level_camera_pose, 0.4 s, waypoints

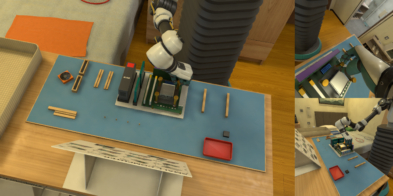R 181 1014 763, 0 100 0, 98 0 18, 13, tips 15 32 125, 24 59 126, 6 60 126, -10 40 66, -21 40 59. Base. Camera 1113, 4 83 55, 100 -5 0
R545754441500600500598500518013t500500500i500500500m500500500r500500500l500500500 B500500500

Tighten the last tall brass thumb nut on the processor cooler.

R545754441500600500599500488000t501512497i499494498m500496498r500500498l500500499
